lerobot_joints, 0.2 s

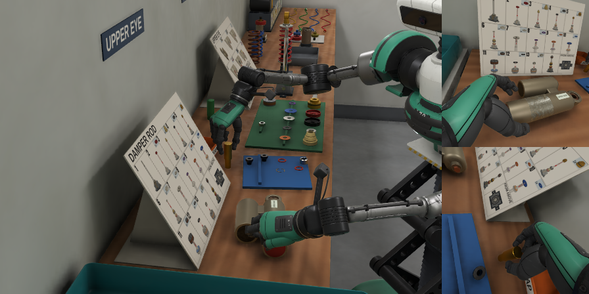R joints 62 53 -42 97 62 -70 10, 612 -257 63, 0 0 -100, 94 35 0, 19, tips 15 23 124, 15 70 126, 6 44 74, -10 40 66, -21 39 60. L joints 74 35 -43 47 105 -72 -13, 669 211 63, -28 -65 -71, -92 40 0, 70, tips 15 -5 125, 24 -90 126, 6 -89 125, -10 -40 66, -22 -39 59. Torso joints 174. Base. Camera 1161 1252 767, -30 -87 -40, -94 33 0
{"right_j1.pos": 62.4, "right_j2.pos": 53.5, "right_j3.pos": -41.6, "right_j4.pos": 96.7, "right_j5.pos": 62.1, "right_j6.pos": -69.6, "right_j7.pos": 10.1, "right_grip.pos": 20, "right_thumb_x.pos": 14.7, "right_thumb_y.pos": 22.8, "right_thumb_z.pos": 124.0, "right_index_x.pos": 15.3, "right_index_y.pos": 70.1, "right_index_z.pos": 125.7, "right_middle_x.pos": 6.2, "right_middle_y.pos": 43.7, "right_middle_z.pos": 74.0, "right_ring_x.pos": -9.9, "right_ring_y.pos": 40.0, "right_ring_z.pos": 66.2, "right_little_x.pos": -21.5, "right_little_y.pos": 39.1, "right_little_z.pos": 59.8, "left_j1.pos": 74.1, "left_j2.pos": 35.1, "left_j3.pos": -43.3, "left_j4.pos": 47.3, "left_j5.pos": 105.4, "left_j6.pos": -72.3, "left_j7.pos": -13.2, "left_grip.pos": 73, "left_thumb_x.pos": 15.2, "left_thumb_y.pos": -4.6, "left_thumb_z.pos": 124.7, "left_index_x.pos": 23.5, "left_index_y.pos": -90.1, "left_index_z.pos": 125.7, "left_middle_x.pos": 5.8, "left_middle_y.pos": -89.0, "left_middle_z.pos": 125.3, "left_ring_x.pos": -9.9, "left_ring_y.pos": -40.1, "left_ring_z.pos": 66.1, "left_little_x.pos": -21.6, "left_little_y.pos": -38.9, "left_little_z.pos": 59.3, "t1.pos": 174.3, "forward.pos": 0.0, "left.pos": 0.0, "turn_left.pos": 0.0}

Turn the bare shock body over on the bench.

{"right_j1.pos": 62.0, "right_j2.pos": 54.2, "right_j3.pos": -43.0, "right_j4.pos": 96.7, "right_j5.pos": 62.1, "right_j6.pos": -67.8, "right_j7.pos": 10.5, "right_grip.pos": 20, "right_thumb_x.pos": 14.7, "right_thumb_y.pos": 23.3, "right_thumb_z.pos": 124.9, "right_index_x.pos": 15.1, "right_index_y.pos": 70.4, "right_index_z.pos": 125.8, "right_middle_x.pos": 6.3, "right_middle_y.pos": 43.7, "right_middle_z.pos": 73.2, "right_ring_x.pos": -10.0, "right_ring_y.pos": 40.1, "right_ring_z.pos": 66.0, "right_little_x.pos": -21.2, "right_little_y.pos": 39.1, "right_little_z.pos": 59.9, "left_j1.pos": 72.4, "left_j2.pos": 34.4, "left_j3.pos": -43.3, "left_j4.pos": 47.4, "left_j5.pos": 105.3, "left_j6.pos": -70.7, "left_j7.pos": -14.1, "left_grip.pos": 64, "left_thumb_x.pos": 15.6, "left_thumb_y.pos": -12.6, "left_thumb_z.pos": 124.7, "left_index_x.pos": 23.6, "left_index_y.pos": -85.0, "left_index_z.pos": 125.7, "left_middle_x.pos": 5.8, "left_middle_y.pos": -84.4, "left_middle_z.pos": 124.7, "left_ring_x.pos": -9.9, "left_ring_y.pos": -40.1, "left_ring_z.pos": 64.6, "left_little_x.pos": -21.0, "left_little_y.pos": -39.3, "left_little_z.pos": 58.3, "t1.pos": 175.0, "forward.pos": 0.1, "left.pos": 0.0, "turn_left.pos": 0.0}
